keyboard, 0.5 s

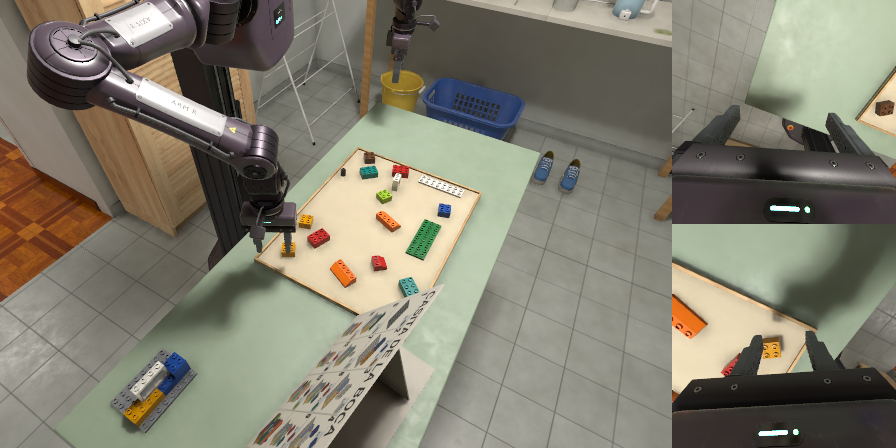R -132 716 585, -1 100 0, -100 -1 0, 54. L 204 617 1228, 0 100 0, -22 0 -97, 110. Base. Camera 795, 1 74 68, 100 -1 0

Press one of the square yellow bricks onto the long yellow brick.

R> d24 f18 w37 q2
